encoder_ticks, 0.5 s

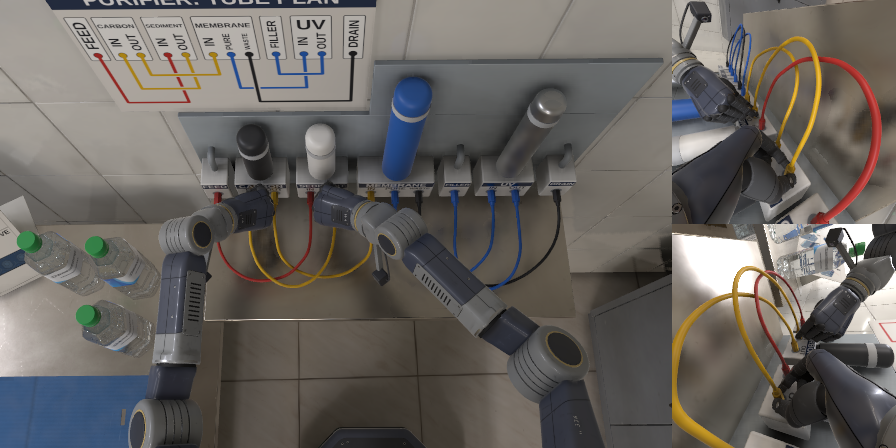R joints -4 63 -67 41 67 -31 -70, 682 110 103, 66 -1 -75, 1 100 0, 1, tips 15 35 124, 16 57 126, 7 45 62, -10 43 56, -22 42 51. L joints 39 53 -51 55 70 -59 -116, 681 275 103, 69 17 -70, -1 98 22, 1, tips 17 -36 124, 16 -57 126, 7 -45 62, -10 -43 56, -22 -41 51. Torso joints 698. Base. Camera 254 106 1212, 32 0 -95, 0 -100 0
2005,2760,1289,2511,2811,1696,1252,1,15,35,124,16,57,126,7,45,62,-10,43,56,-22,42,51,2487,2652,1466,2672,2843,1380,727,1,17,-36,124,16,-57,126,7,-45,62,-10,-43,56,-22,-41,51,698,0,0,2048

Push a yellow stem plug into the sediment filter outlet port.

1993,2766,1304,2474,2840,1703,1208,0,20,71,106,24,23,106,7,45,62,-10,44,55,-21,42,51,2471,2664,1474,2641,2851,1391,712,0,21,-71,106,23,-22,106,7,-45,62,-11,-42,56,-21,-41,51,698,0,0,2048
